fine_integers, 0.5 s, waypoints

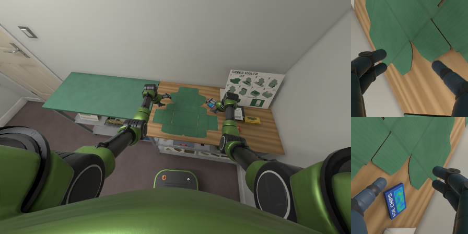R 692 -247 882, 49 53 -70, 47 51 72, 70, tips 0 -44 146, 12 43 147, -12 43 147. L 721 122 883, 39 -60 -70, -38 58 -72, 69, tips 0 44 145, 12 -43 147, -12 -43 147. Base. Camera 102 4 1702, 49 3 -87, 7 -100 0
69164,-24698,88239,9698,24746,10443,6997,0,-4437,14566,1151,4270,14677,-1152,4270,14677,72107,12189,88301,-7754,25900,-10949,6912,0,4365,14532,1152,-4258,14661,-1151,-4258,14661,0,0,0

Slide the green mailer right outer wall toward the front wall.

68722,-23675,84299,9672,24660,10588,6978,0,-4427,14484,1152,4259,14697,-1152,4260,14697,71631,12041,84179,-7753,25899,-10949,6960,0,4393,14532,1151,-4337,14661,-1152,-4337,14661,0,-8,-4
